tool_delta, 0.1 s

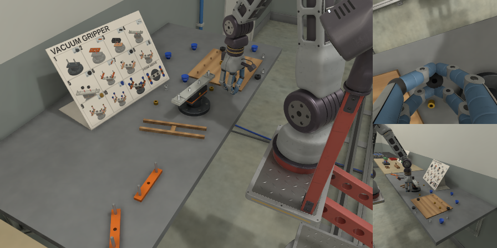R 169 688 1017, 0 100 0, -68 0 -73, 0, tips 19 -4 146, 18 7 146, -18 1 145, -18 -5 145. Base. Camera 750, 0 65 76, 100 0 0

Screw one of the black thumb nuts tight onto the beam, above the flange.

R496506493500500491500t499511494i500483492m500487493r500512494 B500500500
